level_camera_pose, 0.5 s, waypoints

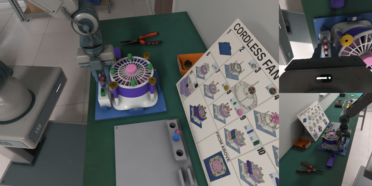R -156 471 451, 0 100 -1, 99 0 11, 28. Camera 542, -4 78 62, 100 5 0
R461618363500600499599500511028

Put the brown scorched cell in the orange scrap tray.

R461618363500600499599500511000
